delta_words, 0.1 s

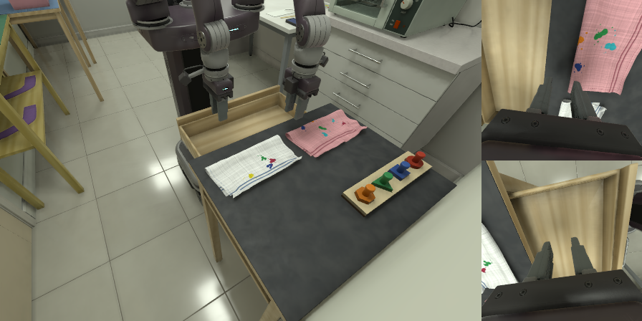R -60 422 582, 1 100 0, -53 0 85, 34. L 172 406 574, 0 100 1, 52 1 -85, 35. Base. Camera 1256, 1 74 67, 100 -2 0

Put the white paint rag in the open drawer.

R left 1 up 5 near 56 tipnear 1 L left 23 down 3 near 24 tipaway 0 B500500500
